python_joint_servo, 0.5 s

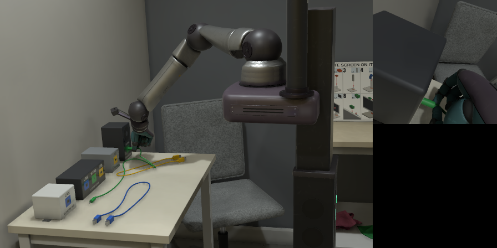R joints 41 87 39 74 59 -54 -31, 624 -251 28, 29 2 -96, 8 -100 0, 0, tips 14 40 104, 19 54 108, 7 45 63, -10 43 56, -22 42 51. Torso joints 844. Base. Camera -227 1429 615, 34 -91 -25, -94 -34 -5
arm.servo_j([0.723, 1.520, 0.684, 1.299, 1.038, -0.945, -0.533])
arm.gripper.move(0.000)
arm.move_thumb(0.014, 0.040, 0.104)
arm.move_index(0.019, 0.054, 0.108)
arm.move_middle(0.007, 0.045, 0.063)
arm.move_ring(-0.010, 0.043, 0.056)
arm.move_little(-0.022, 0.042, 0.051)
torso.move(0.844)
base.move(0.000, 0.000, 0.000)

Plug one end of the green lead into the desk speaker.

arm.servo_j([0.753, 1.508, 0.689, 1.346, 0.997, -0.937, -0.521])
arm.move_thumb(0.018, 0.035, 0.104)
arm.move_index(0.019, 0.059, 0.105)
arm.move_middle(0.007, 0.044, 0.070)
arm.move_ring(-0.010, 0.042, 0.062)
arm.move_little(-0.021, 0.039, 0.056)
torso.move(0.845)
base.move(0.001, 0.000, 0.003)
